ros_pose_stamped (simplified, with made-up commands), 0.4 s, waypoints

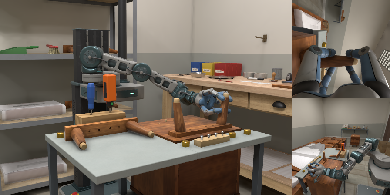R 745 210 99, 100 -3 1, -2 -56 83, 49, tips 0 -36 155, 31 0 156, 0 32 157, -37 0 156. Base. Camera 1638 -777 321, -83 54 -15, 55 84 0
pose: {position: {x: 0.7448, y: 0.2096, z: 0.0987}, orientation: {x: 0.628, y: 0.321, z: 0.623, w: 0.339}}
gripper: {position: 0.0491}
thumb: {thumb_x: 0.0000, thumb_y: -0.0357, thumb_z: 0.1554}
index: {index_x: 0.0314, index_y: 0.0000, index_z: 0.1565}
middle: {middle_x: 0.0000, middle_y: 0.0324, middle_z: 0.1570}
ring: {ring_x: -0.0372, ring_y: 0.0000, ring_z: 0.1564}
base: {forward: 0.0000, left: 0.0000, turn_left: 0.000}

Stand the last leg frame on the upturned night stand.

pose: {position: {x: 0.7164, y: 0.2094, z: 0.0977}, orientation: {x: 0.629, y: 0.326, z: 0.621, w: 0.336}}
gripper: {position: 0.0769}
thumb: {thumb_x: 0.0000, thumb_y: -0.0474, thumb_z: 0.1577}
index: {index_x: 0.0483, index_y: 0.0000, index_z: 0.1576}
middle: {middle_x: 0.0000, middle_y: 0.0488, middle_z: 0.1573}
ring: {ring_x: -0.0475, ring_y: 0.0000, ring_z: 0.1575}
